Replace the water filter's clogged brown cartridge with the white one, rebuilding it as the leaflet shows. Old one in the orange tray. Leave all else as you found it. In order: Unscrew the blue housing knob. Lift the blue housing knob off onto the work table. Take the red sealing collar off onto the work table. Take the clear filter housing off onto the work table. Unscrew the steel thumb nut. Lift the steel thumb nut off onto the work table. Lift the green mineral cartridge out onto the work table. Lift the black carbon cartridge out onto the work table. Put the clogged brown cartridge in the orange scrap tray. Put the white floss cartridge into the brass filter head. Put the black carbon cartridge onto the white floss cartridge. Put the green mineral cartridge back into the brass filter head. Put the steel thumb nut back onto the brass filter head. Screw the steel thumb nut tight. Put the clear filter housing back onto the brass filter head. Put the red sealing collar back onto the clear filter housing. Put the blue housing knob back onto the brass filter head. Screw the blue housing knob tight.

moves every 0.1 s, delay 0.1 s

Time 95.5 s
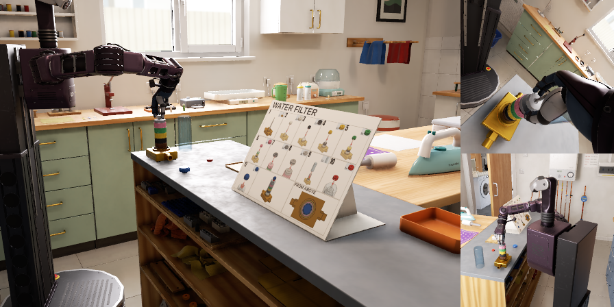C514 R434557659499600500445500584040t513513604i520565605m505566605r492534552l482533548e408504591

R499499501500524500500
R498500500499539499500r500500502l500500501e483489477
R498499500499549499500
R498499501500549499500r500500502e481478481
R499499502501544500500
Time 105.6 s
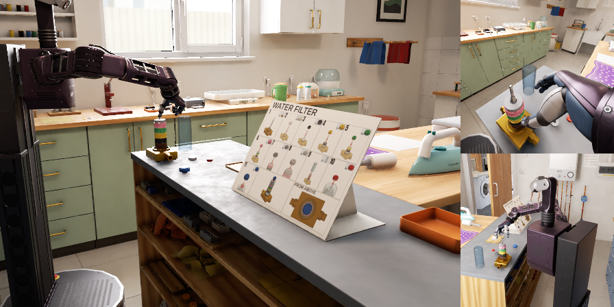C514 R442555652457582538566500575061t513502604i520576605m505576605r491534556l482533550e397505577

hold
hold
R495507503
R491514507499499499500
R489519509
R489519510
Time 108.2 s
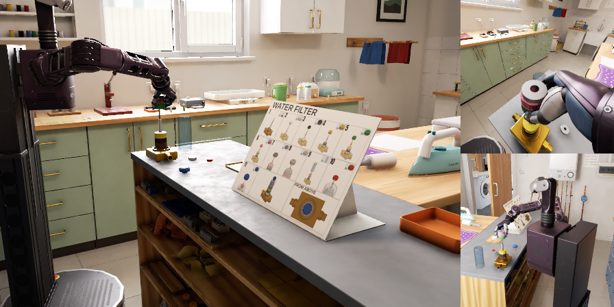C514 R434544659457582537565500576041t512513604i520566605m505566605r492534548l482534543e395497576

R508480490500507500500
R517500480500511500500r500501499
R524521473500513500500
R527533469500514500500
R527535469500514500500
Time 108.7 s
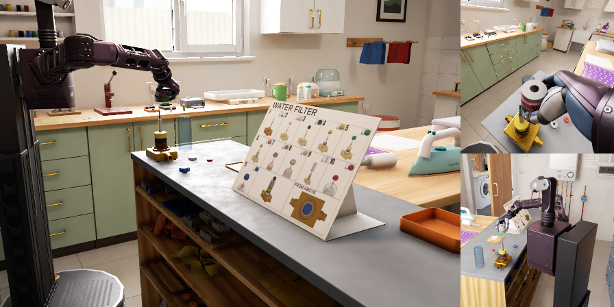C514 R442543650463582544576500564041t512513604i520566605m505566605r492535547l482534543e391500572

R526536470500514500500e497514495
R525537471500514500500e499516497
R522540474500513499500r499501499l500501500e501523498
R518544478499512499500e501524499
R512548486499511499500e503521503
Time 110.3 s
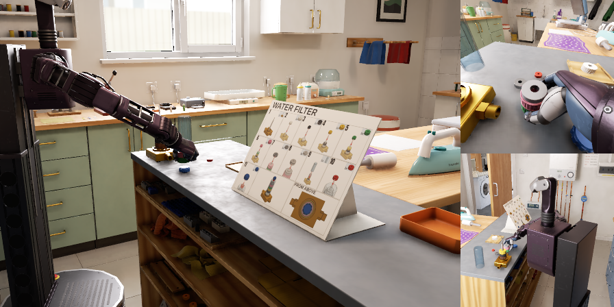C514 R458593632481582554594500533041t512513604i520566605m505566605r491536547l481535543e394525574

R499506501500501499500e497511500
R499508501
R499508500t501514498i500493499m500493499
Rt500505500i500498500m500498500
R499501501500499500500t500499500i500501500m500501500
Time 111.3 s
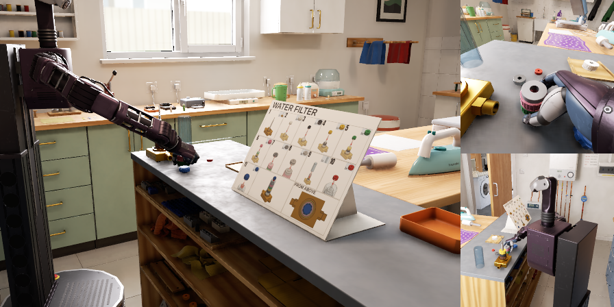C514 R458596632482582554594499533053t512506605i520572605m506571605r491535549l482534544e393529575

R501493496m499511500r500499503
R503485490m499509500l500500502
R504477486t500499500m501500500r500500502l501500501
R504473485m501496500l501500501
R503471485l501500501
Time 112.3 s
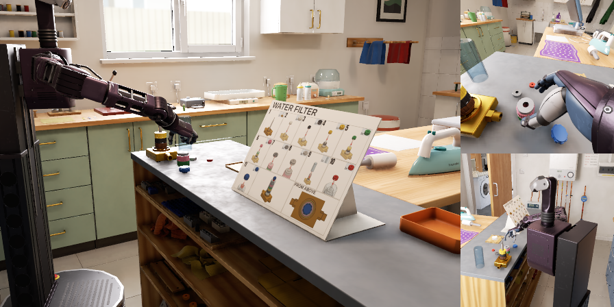C514 R455573628482582554594499533061t513502605i520576605m506576605r491534555l482533549e385516566

R468477535500500500500
R468479536
R469487536499501501500
R473497535
R481506529
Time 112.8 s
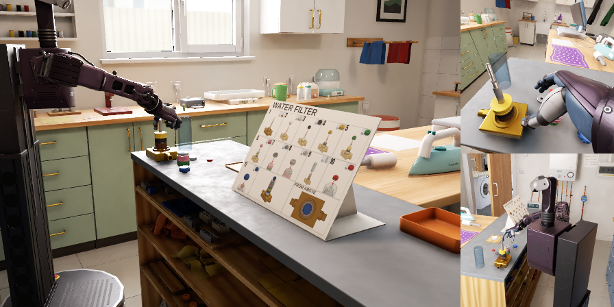C514 R439565645482583553595500533061t513502605i520576605m506576605r491534555l482533550e384509566

R489511520
R495508510501500500500
hold
R499500501
hold
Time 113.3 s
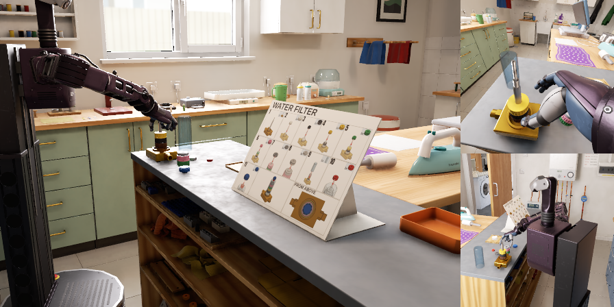C514 R436568650482582554595499533061t513502605i520576605m506576605r491534555l482533550e387510567

R499501502
R498508507
R496516512500499501500
R495520515
R495521515t500505500i500494500m500494500
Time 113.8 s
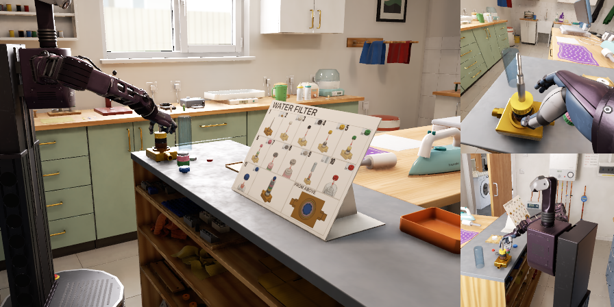C514 R435574654480582554594500533061t513502605i520576605m506576605r491534555l482533550e390513569

R495520514t500511500i500488500m500488500
R495518512t500511500i500488500m500488500
R497511507t500510500i500495500m500495500
R498504503t500499500i500499500
Rt500506499i499496499m500497499r500500499l500500499
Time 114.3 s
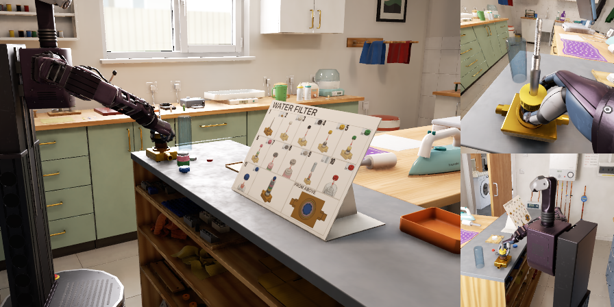C514 R434581659481582554594500533043t513511605i521567606m506566605r491534555l482533550e392520572

Rt501513498i499492499m500493498r500500497l500500498
R499498501t501518497i499490499m499491498
R499490501l501500498
R499480501t502518497i499489498m500490498r500500498l501500498e499484497
R499472501r500500498
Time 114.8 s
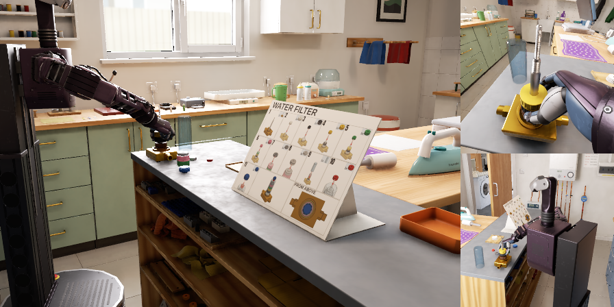C514 R434577659481582554594500533041t512512604i520565605m505565605r491534552l482533547e392517571

R499470501r500500498l500500498
R498470501
R499469502r500500498l500500498
R499469502
R499469501
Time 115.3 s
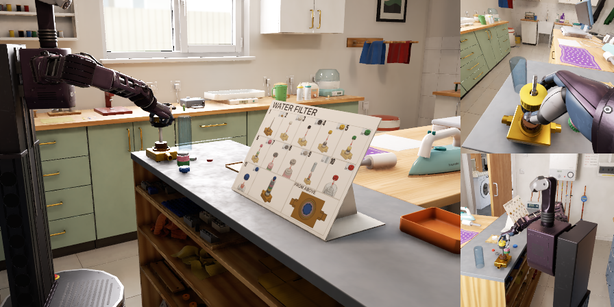C514 R434562659481582554594500533040t512512605i520565605m506565605r492534549l482533544e390509570

R498469501r500501498l500501499
R499470501
R500470502
R503470502e498485501
R513475504
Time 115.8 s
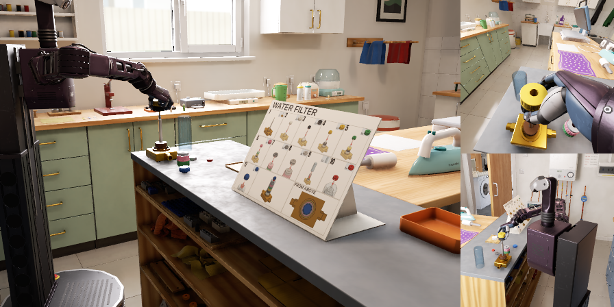C514 R434546659481582554594500533040t513512605i520565605m506564605r492535548l482534543e388502569

R525482506
R539497508
R547511509
R550520509
R549522509
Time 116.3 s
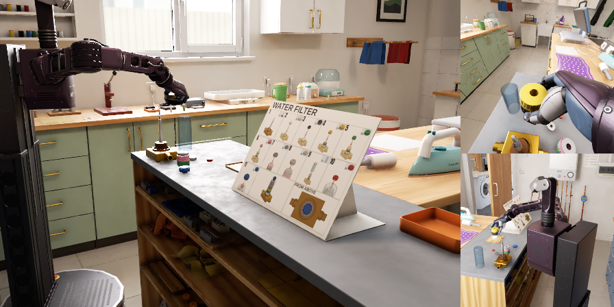C514 R454546662480582554594501534040t513512605i520565605m506564605r492535548l482534543e399502579

R546528508
R541534507
R531543505e517526524
R520550503
R509554501
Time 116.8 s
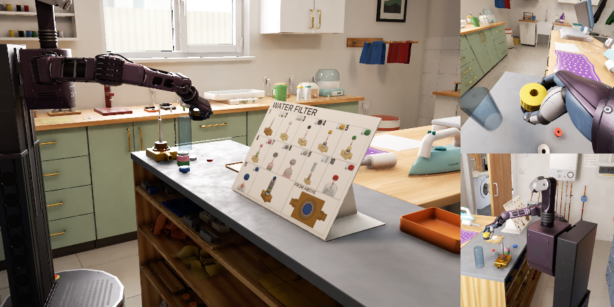C514 R473565665480582554594501534040t513512605i520565605m506564605r492535548l482534543e409514592

R502556500
R499552500
R498546500
R498537501
R499526501
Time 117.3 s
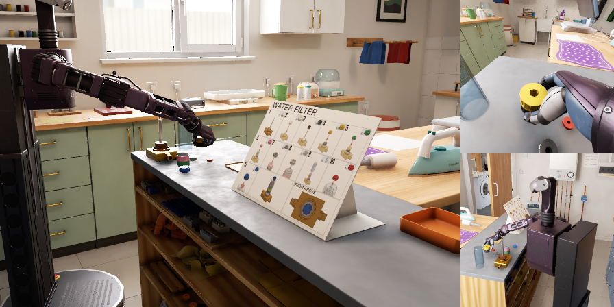C514 R473590665480582554594500534040t513512605i520565605m506564605r492535548l482534543e409531597

R499514500
hold
hold
R498499501
hold
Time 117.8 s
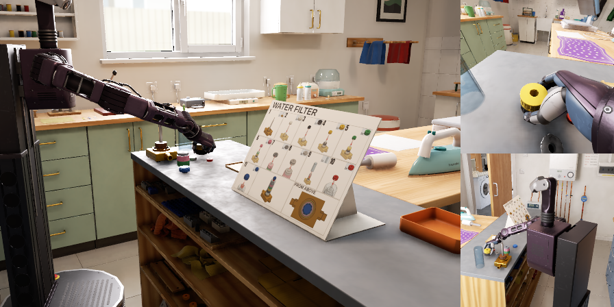C514 R473594665481582554594500533040t513512605i520565605m506564605r492535548l482534543e409534598

R499500501499500500500
R499505501
R499510501498500500500t502514498i499492499m500493499r500501499l500501499
R499509501t501505500i500497500m500498500r500501500l500501500
Rt500499500i500501500m500501500r500499500l500500501
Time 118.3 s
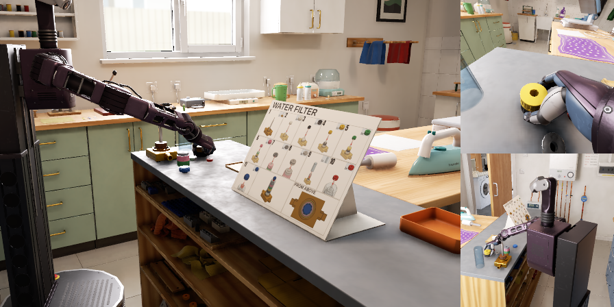C514 R473596665481583553594501533041t513511605i520565605m506564605r492535547l482535543e409535599

Rt499498500i500504500m500504500r500499500l500499501
Rt499496500i500506500m500506500l500499500
Rt500496500i500506500m499509501r500500503l500500501
Rm499510501l500500503
R499499500t500496500i499506500m498514501r500501504
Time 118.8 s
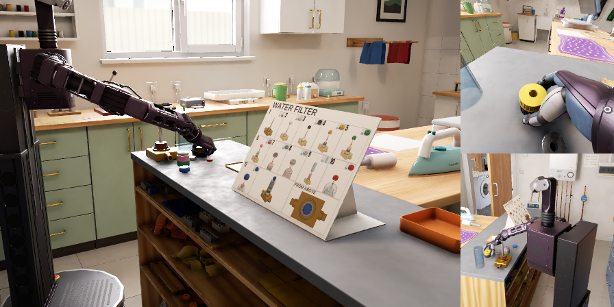C514 R473596665481583553594501533052t513506605i521572605m506568604r492534550l481534545e409535599

R501491495m498514501r500500504e501492496
R504482489m498512501r500499504l500500501e499487491
R505473484i500501500m500502500r500499503l501499503e498484487
R501469482500501500500m501496500e496481482
R489468482500503500500m501494500r500500501
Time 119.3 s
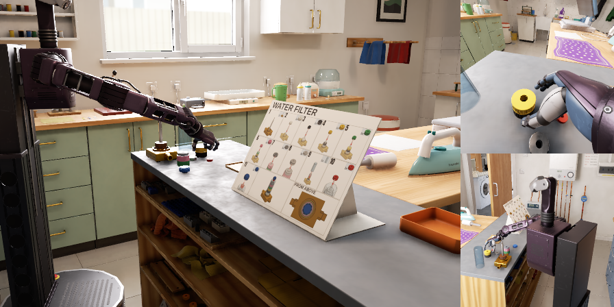C514 R475587659481583552594501533063t513502605i520576605m505580605r492534555l482533549e408529594

R476471483500506500500
R468478487500508499500l500500501
R465486492500508500500
R462491496501508501500
R455492497501509501500
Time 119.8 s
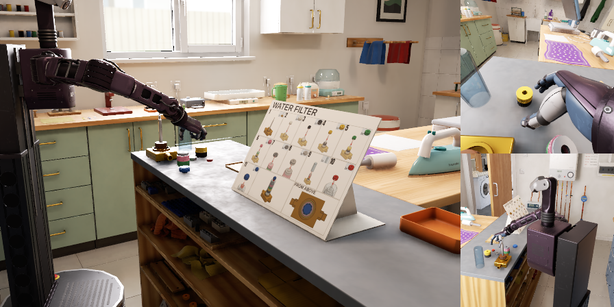C514 R461577652488583554598500520061t512502605i520576605m505577605r492534555l482533550e401513580

R447490494501511500500e461522463
R445490494501513500500
R445495498501513499500
R459504507501509499500
R477512513500505500500
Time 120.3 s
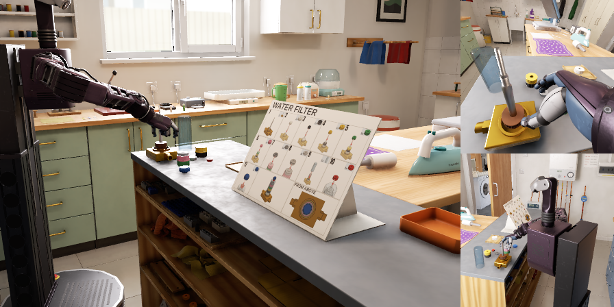C514 R435575651501582557600499500061t512502605i520576605m505577605r492534555l482533550e385522566

R492513511
hold
R499502502
hold
hold
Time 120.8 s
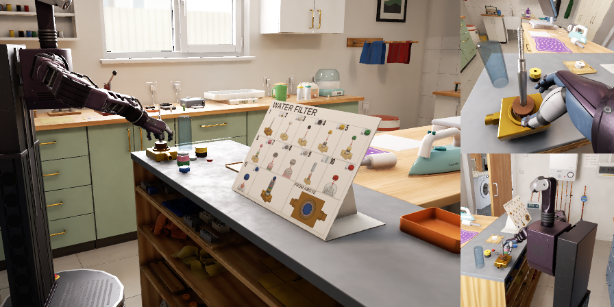C514 R433578653501582557600500499061t512502605i520576605m505577605r492534555l482533550e386525568

R499505505501500500500
R500513510t500501500i500498500m500498500
R500517513t500511500i500488500m500488500
R500517514
R499511510t500510500i500490500m500489500
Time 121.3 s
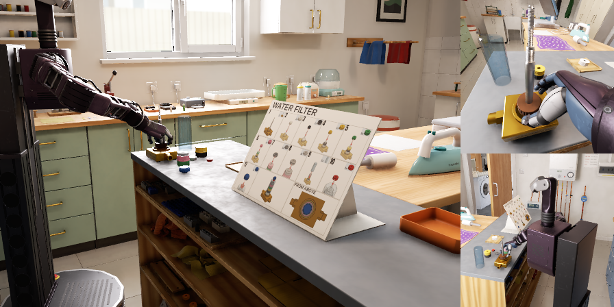C514 R433584658501582558600500499045t513510605i520568605m505567606r492534555l482533550e389530571

R499505505t500503500i500501500
Rt500503499i500498499m500498499
Rt501510498i499494499m500495498r500500498l500500498
Rt501517497i499490499m500491497
R499492501r500500497l501500498
R499481501t501518497i499489499m500489498l501501498e501487497
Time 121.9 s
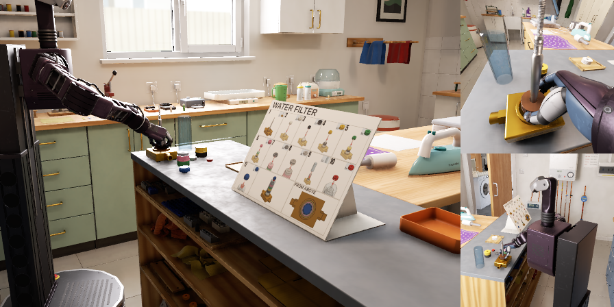C514 R433585659501582557600500499041t512512604i520566605m505566605r492534554l482533548e390530572

R499471501t502517497r500500498
R499466501r500500498l500500498
R499465501r500500498l500500498
R499464501
R499464502t502518497r500500498l500500498
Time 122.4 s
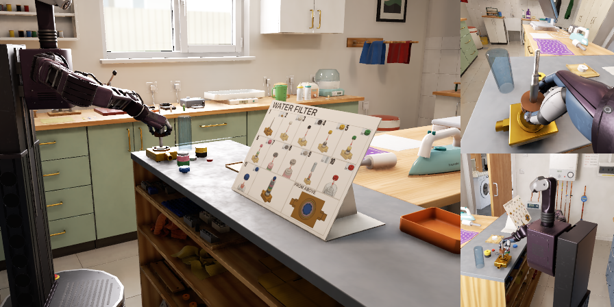C514 R434570659501582557600500499040t512512604i520565606m505565605r492534550l482534546e390522570

R499465501
R499464501e499481498
R498464501r500501499l500501499e499479498
R499464502e500481498
R500465501e498485499
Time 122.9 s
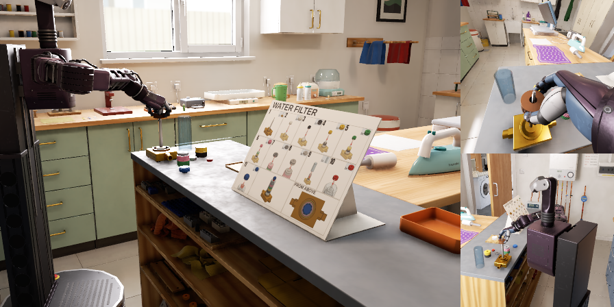C514 R433552659501582557600500499040t512512604i520565606m505565605r492534548l482534544e389513569

R500468501
R499472501r499501499
R499481501
hold
R500498501
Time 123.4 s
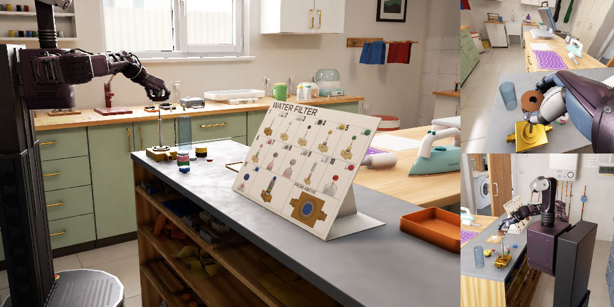C514 R433539659501582557600500499040t513512604i520565606m505565605r491535547l482535543e389508569

hold
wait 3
R500500502
hold
hold
R499500501
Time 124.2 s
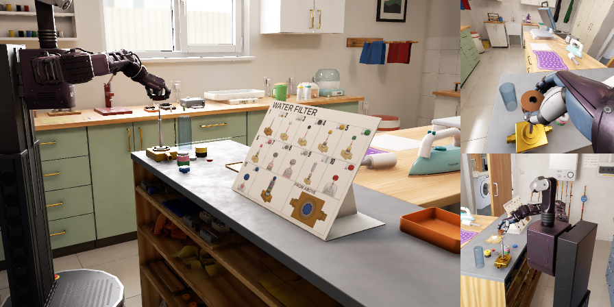C514 R434539659501582558600500499040t513512604i520565606m505565605r491535547l482535543e389508569

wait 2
B500498500
B501494501
B502490502
B503486503
B503483503
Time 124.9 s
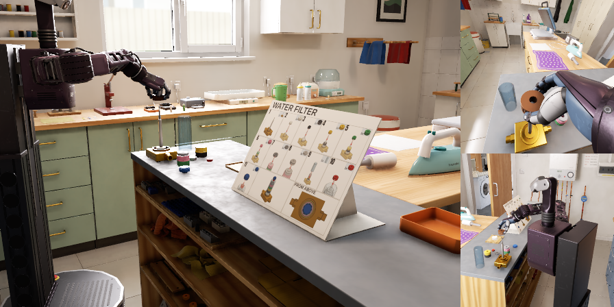C514 R434539657501582557600500499040t513512604i520565606m505565605r491535547l482535543e391508566

B503479504
B504476504
B505473505
B506469505
B506465506
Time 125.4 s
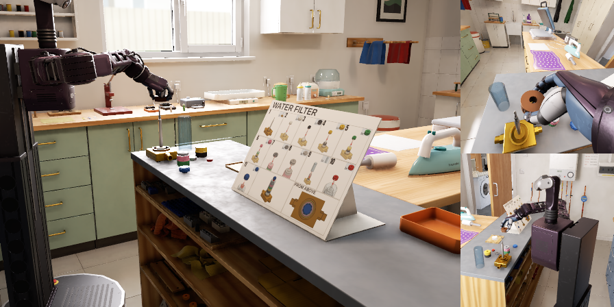C514 R439539647500582557600500501040t513512604i520565606m505565605r491535547l482535543e397508555

B507462507
B507459507
B508456508
B508454508
B509451509
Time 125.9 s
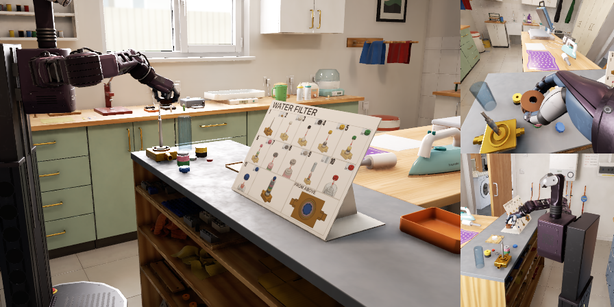C514 R446539630498582557600500503040t513512604i520565606m505565605r491535547l482535543e407508537

B509448509
B510445510
B510443510
B511441510
B511440511
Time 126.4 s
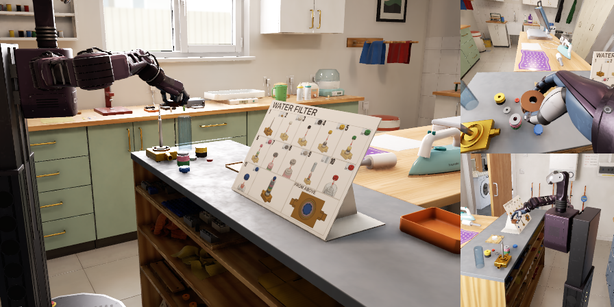C514 R457539608496582557600500507040t513512604i520565606m505565605r491535547l482535543e422508513

B512437511
B512437511
B512434512
B512434512
B512432512
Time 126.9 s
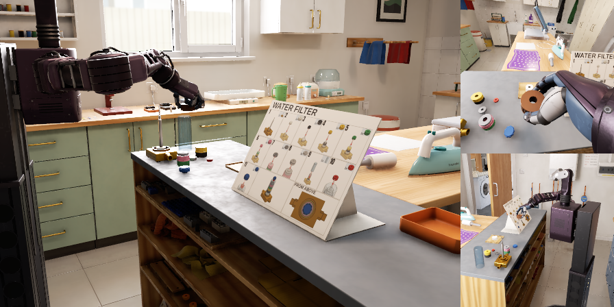C514 R471539583494582557599500511040t513512604i520565606m505565605r491535547l482535543e440508486

B512432512
B513432512
B513431512
B513431512
B512430513
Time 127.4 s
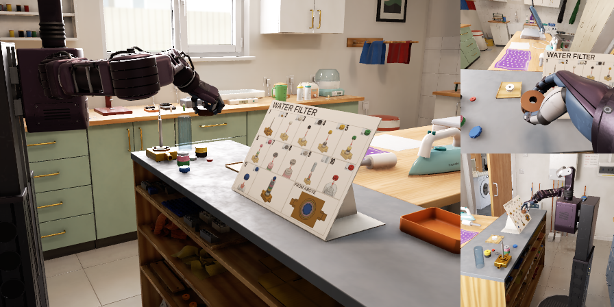C514 R488539556492582557599500515040t513512604i520565606m505565605r491535547l482535543e461508457

B513431513
B513432512
B513432512
B512433512
B512434512
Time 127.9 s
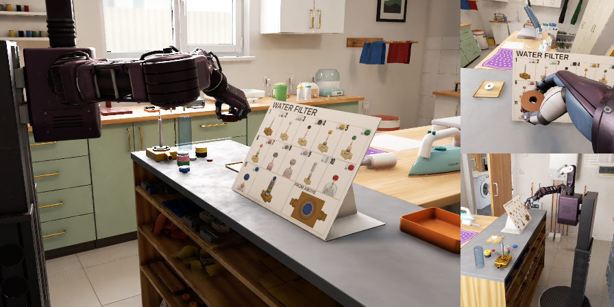C514 R505539530489582556598500519040t513512604i520565606m505565605r491535547l482535543e482508430

B512435511
B511437511
B511438511
B511440511
B511442510
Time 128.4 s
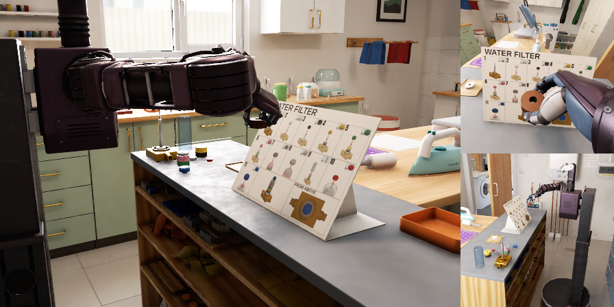C514 R522539506487582556597500523040t513512604i520565606m505565605r491535547l482535543e503508406

B510445510
B509447509
B509449509
B509452508
B509454508
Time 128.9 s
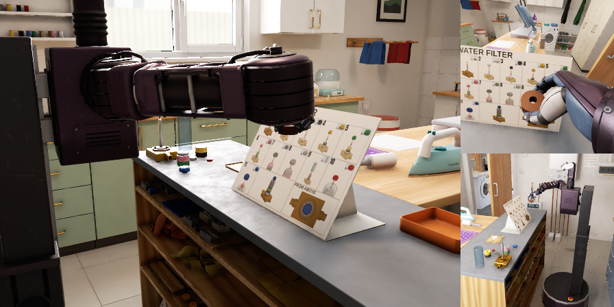C514 R537539487485582555596500527040t513512604i520565606m505565605r491535547l482535543e522508387

B508457508
B507460507
B506464507
B506467506
B505470505
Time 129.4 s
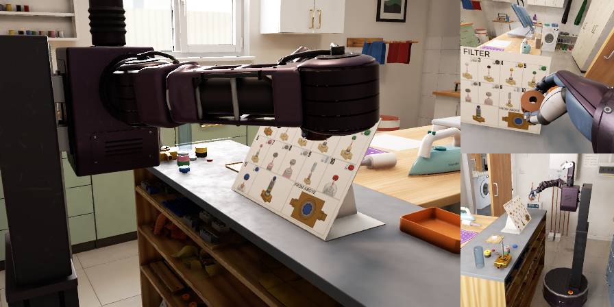C514 R549539472483582555596500529040t513512604i520565606m505565605r491535547l482535543e536508373

B504473504
B504477504
B504481504
B503485503
B502488502
